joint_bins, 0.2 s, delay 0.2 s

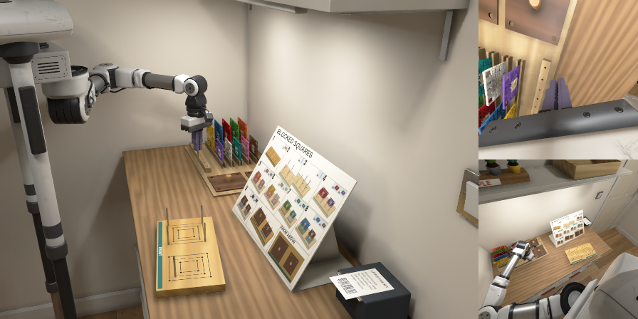R joints -61 91 90 120 89 90 15, 661 7 109, 0 1 -100, -96 -28 0, 3. Torso joints 648. Base. Camera -34 -1385 702, 49 78 -38, 85 -53 0

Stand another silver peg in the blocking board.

151 129 128 140 127 127 93 0 128 128 128 128
